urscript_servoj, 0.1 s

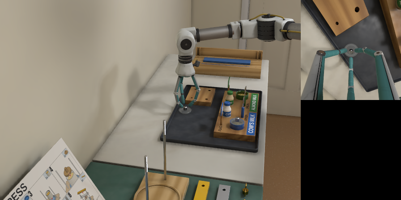R joints 87 38 -90 60 -93 84 77, 677 -260 45, 0 0 -100, -57 82 0, 29, tips 0 -21 199, 18 11 200, -18 11 200. Torso joints 324. Base. Camera 229 1260 836, 34 -83 -44, -93 -36 -3
servoj([1.5163, 0.6717, -1.5631, 1.0463, -1.6257, 1.4716, 1.3365])
rq_move(212)
set_thumb([0.000, -0.021, 0.199])
set_index([0.018, 0.011, 0.200])
set_middle([-0.018, 0.011, 0.200])
set_torso([0.324])
set_base([0.000, 0.000, 0.0000])

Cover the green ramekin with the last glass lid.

servoj([1.4929, 0.6662, -1.5657, 1.0370, -1.6328, 1.4461, 1.3339])
rq_move(222)
set_thumb([0.000, -0.020, 0.199])
set_index([0.017, 0.010, 0.200])
set_middle([-0.018, 0.010, 0.199])
set_base([0.000, 0.000, 0.0001])
